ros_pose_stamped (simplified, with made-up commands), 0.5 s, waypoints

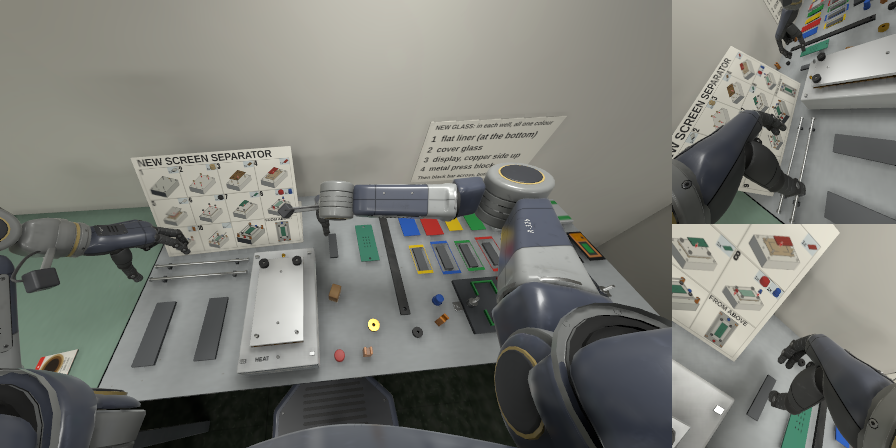R 515 -15 108, 0 0 -100, 100 8 0, 44, tips 15 17 124, 24 76 125, 6 76 125, -10 41 66, -22 39 59. L 393 360 173, 0 0 -100, -65 76 0, 86, tips 15 4 125, 23 -97 126, 7 -97 125, -10 -40 66, -22 -39 60. Base. Head -6 52. Camera 109 -6 622, 62 -6 -79, -10 -99 0
right_pose: {position: {x: 0.5153, y: -0.0146, z: 0.1085}, orientation: {x: 0.678, y: 0.735, z: -0.002, w: 0.000}}
right_gripper: {position: 0.0443}
right_thumb: {thumb_x: 0.0152, thumb_y: 0.0171, thumb_z: 0.1244}
right_index: {index_x: 0.0243, index_y: 0.0764, index_z: 0.1254}
right_middle: {middle_x: 0.0059, middle_y: 0.0763, middle_z: 0.1251}
right_ring: {ring_x: -0.0101, ring_y: 0.0405, ring_z: 0.0657}
right_little: {little_x: -0.0217, little_y: 0.0395, little_z: 0.0592}
left_pose: {position: {x: 0.3931, y: 0.3598, z: 0.1727}, orientation: {x: 0.344, y: -0.939, z: 0.001, w: 0.002}}
left_gripper: {position: 0.0864}
left_thumb: {thumb_x: 0.0153, thumb_y: 0.0042, thumb_z: 0.1247}
left_index: {index_x: 0.0233, index_y: -0.0972, index_z: 0.1257}
left_middle: {middle_x: 0.0068, middle_y: -0.0972, middle_z: 0.1253}
left_ring: {ring_x: -0.0098, ring_y: -0.0401, ring_z: 0.0664}
left_little: {little_x: -0.0216, little_y: -0.0391, little_z: 0.0599}
base: {forward: 0.0000, left: 0.0000, turn_left: 0.000}
head: {pan: -0.101, tilt: 0.900}

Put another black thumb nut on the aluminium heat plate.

right_pose: {position: {x: 0.6452, y: -0.1057, z: 0.0461}, orientation: {x: 0.504, y: 0.864, z: 0.001, w: 0.002}}
right_gripper: {position: 0.0444}
right_thumb: {thumb_x: 0.0153, thumb_y: 0.0170, thumb_z: 0.1244}
right_index: {index_x: 0.0242, index_y: 0.0764, index_z: 0.1254}
right_middle: {middle_x: 0.0059, middle_y: 0.0764, middle_z: 0.1251}
right_ring: {ring_x: -0.0101, ring_y: 0.0406, ring_z: 0.0656}
right_little: {little_x: -0.0214, little_y: 0.0395, little_z: 0.0593}
left_pose: {position: {x: 0.3931, y: 0.3599, z: 0.1727}, orientation: {x: 0.344, y: -0.939, z: 0.001, w: 0.002}}
left_gripper: {position: 0.0860}
left_thumb: {thumb_x: 0.0154, thumb_y: 0.0041, thumb_z: 0.1247}
left_index: {index_x: 0.0233, index_y: -0.0973, index_z: 0.1257}
left_middle: {middle_x: 0.0069, middle_y: -0.0965, middle_z: 0.1252}
left_ring: {ring_x: -0.0099, ring_y: -0.0401, ring_z: 0.0665}
left_little: {little_x: -0.0214, little_y: -0.0391, little_z: 0.0600}
base: {forward: -0.0001, left: 0.0001, turn_left: 0.000}
